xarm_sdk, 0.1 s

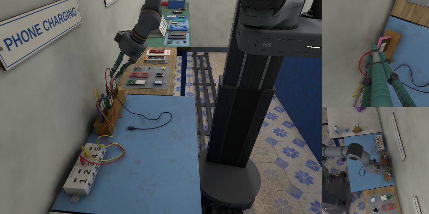R 128 -599 180, 5 -60 -80, -92 28 -27, 16. Base. Camera 837 -206 588, -77 -20 -61, -23 97 -3
arm.set_servo_cartesian([128.2, -599.2, 180.4, -161.4, -32.8, -117.4])
arm.set_gripper_position(105)
base.move(0.0, 0.0, 0.0)

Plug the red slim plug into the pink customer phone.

arm.set_servo_cartesian([128.3, -599.3, 175.0, -161.4, -32.7, -117.4])
arm.set_gripper_position(0)
base.move(-0.2, 0.0, 0.0)
